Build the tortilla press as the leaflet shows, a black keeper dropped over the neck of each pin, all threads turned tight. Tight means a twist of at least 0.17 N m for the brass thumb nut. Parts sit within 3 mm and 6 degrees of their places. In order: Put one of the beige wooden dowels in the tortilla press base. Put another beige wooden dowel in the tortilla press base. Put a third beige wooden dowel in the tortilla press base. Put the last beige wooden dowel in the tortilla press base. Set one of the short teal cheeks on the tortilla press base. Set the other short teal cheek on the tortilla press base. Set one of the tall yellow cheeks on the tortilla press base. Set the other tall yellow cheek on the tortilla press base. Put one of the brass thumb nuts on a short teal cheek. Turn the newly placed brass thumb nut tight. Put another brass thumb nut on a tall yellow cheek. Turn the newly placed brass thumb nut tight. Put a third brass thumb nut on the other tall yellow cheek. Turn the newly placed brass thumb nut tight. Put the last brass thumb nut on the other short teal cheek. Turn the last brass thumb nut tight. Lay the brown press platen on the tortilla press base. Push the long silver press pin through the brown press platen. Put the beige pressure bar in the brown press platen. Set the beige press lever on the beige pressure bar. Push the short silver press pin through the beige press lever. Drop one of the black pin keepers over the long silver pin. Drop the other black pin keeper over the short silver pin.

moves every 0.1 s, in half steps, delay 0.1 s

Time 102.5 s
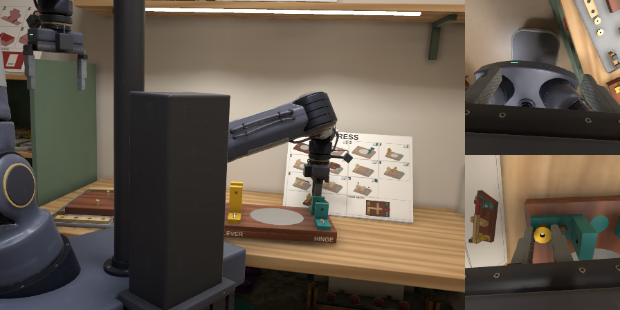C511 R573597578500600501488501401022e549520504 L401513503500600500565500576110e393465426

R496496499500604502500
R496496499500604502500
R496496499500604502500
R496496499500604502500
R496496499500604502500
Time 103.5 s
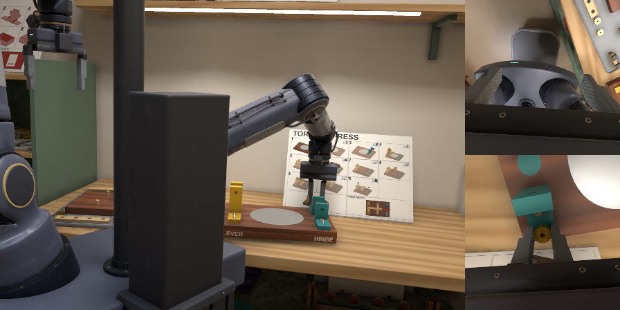C511 R573597578500600501402500518022e545511509 L401513503500600500565500576110e393466426

hold
R498496500500500502510
R498496500500500502508
hold
R498496498
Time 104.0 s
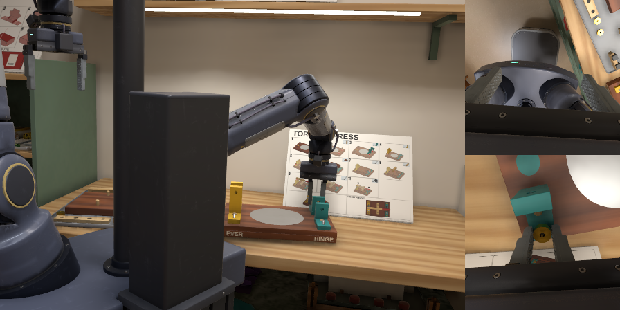C511 R572597578499600501402499518031e545511509 L401513503500600500565500576110e393466426

hold
hold
hold
R500500498
R500500498502476500500
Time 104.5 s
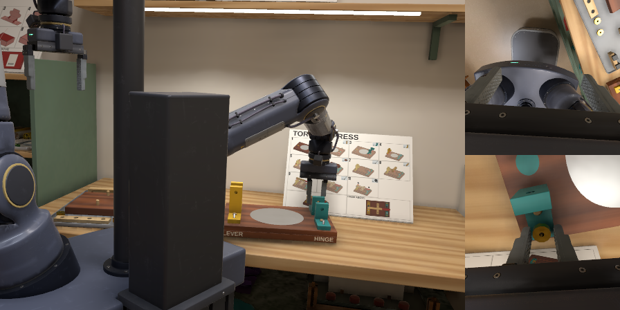C511 R572597578499600501402499518030e545511509 L400513503500600500565500576110e393466426

R500500498502434498500
R500498498502404498500
R498498498500398500500
R498498498500396500500
R500498498502396498500
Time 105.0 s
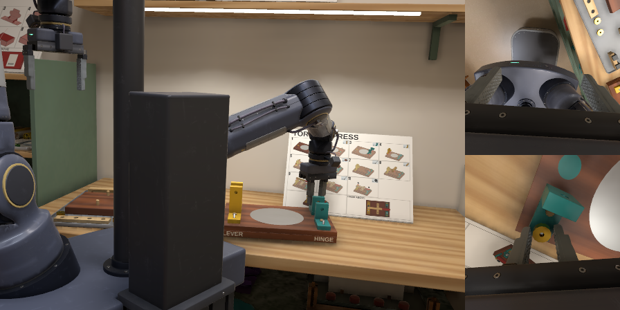C511 R572597578499600501413499451030e546514507 L401513503500600500565500576110e393466426

R500498498502394498500
R500500498500396500500
R498498500500394500500e511526494
R498498500502394500500
R500498498502394498500
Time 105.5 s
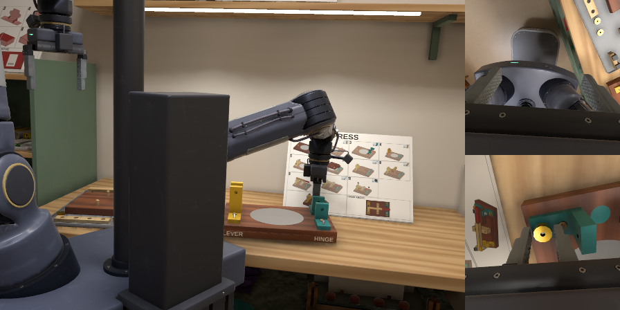C511 R572597578499600501491501400030e549520505 L401513503500600500565500576110e393465426

R499498496500396498500
R498498498500396498500
R498498500502394500500
R498500498502394500500e509526494
R500498498500398498500
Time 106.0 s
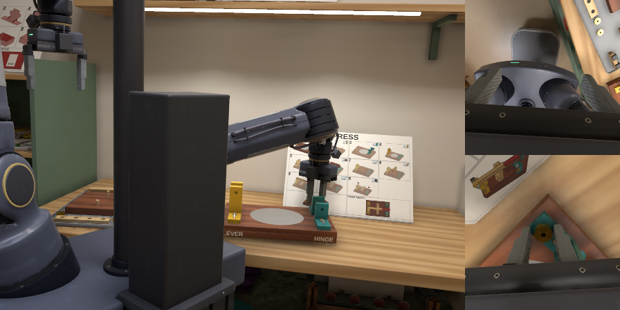C511 R572597578499600501578502437030e551524503 L400513503500600500565500576110e393465426

R500498498500398498500
R498498498502396500500
R498498498502394500500
R500500498500396498500
R500498498500394498500
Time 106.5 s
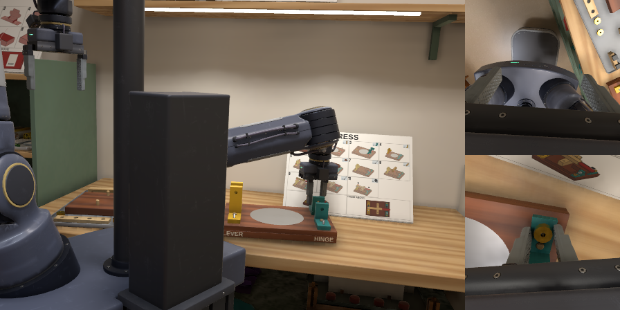C511 R572597578499600501596501528030e552528502 L401513503500600500565500576110e393465426

R500498498502396498500e505522497
R500498498502396500500
R498498498502394500500
R498498500502396498500
R498500498502396498500
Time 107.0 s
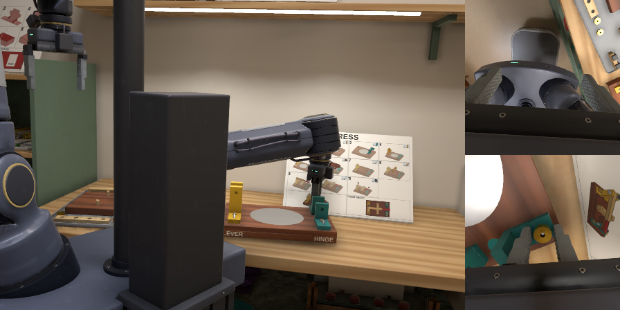C511 R572597578499600501531499595030e553532502 L401513503500600500565500576110e393465426

R498498498500396498500
R500498498500394498500
R500498500502394500500e503514503
R500498498502394500500
R498498498502420500500
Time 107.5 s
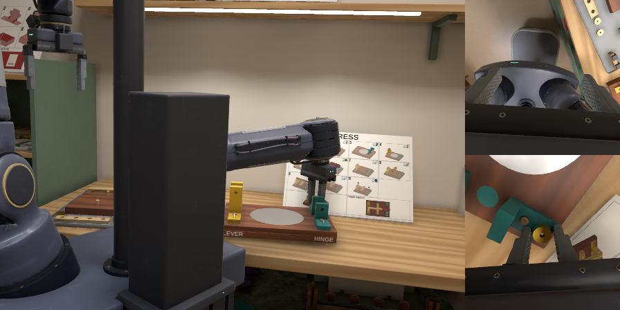C511 R572597578499600501440499580030e554535502 L401513503500600500565500576110e393465426

R498498498500458500500
hold
hold
R500498498500502500470
hold
